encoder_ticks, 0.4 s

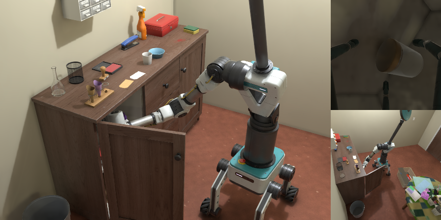R joints 22 36 21 75 -32 -61 -98, 484 -903 110, 7 -92 -38, -3 38 -93, 140, tips 0 -76 199, 66 38 200, -66 38 200. Torso joints 72. Base. Camera 1547 552 1317, -66 -52 -55, -61 79 -1
2297,2460,2285,2901,1687,1355,929,140,0,-76,199,66,38,200,-66,38,200,72,0,0,2048

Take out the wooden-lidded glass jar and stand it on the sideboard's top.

2317,2483,2276,2832,1693,1398,946,140,0,-76,199,66,38,200,-66,38,200,72,0,0,2048
